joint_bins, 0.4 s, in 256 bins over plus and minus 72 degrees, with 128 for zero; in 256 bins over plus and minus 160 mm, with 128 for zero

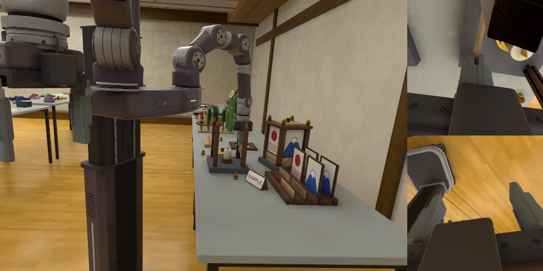R joints 60 26 3 117 0 34 -60, 238 -499 350, 0 0 -100, 0 -100 0, 94. L joints 68 50 31 89 -1 10 -129, 195 531 125, 0 1 -100, -87 -48 0, 4. Torso joints 870. Base. Camera 570 -701 443, -42 88 -22, 89 44 5

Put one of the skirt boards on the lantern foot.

128 128 128 128 128 128 128 255 128 130 128 127 128 127 128 0 128 128 128 128
